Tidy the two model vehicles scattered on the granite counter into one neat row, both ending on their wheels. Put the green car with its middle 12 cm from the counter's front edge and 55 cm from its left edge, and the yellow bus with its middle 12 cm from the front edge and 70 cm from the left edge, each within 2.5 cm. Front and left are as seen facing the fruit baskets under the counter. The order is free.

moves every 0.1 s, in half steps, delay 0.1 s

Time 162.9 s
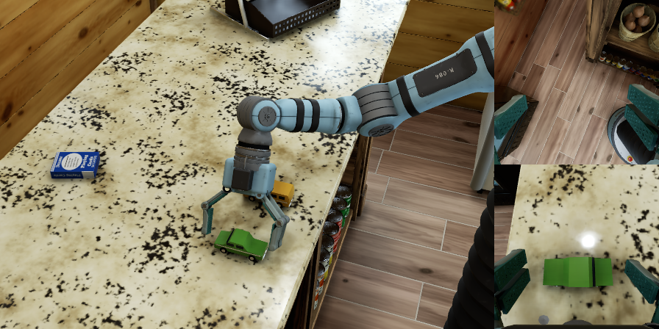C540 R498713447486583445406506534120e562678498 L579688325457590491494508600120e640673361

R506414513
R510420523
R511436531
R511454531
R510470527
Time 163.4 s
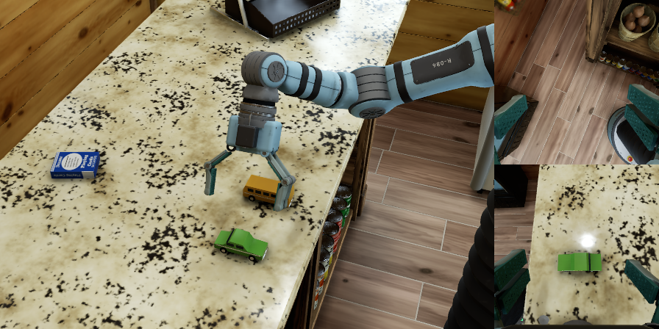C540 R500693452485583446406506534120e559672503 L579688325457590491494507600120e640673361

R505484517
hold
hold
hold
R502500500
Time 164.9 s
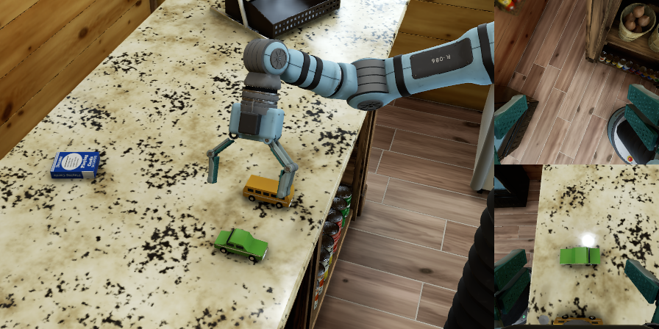C540 R501691455486583445406507534120e559670507 L579688325457590491494508600120e640673361

hold
hold
hold
hold
hold
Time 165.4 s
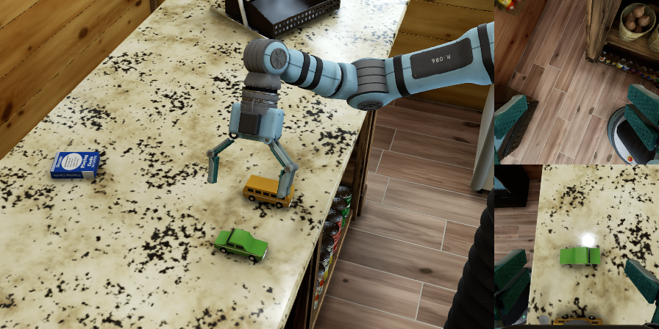C540 R501691455486583445406507534120e559670507 L579688325457590491494508600120e640673361

done
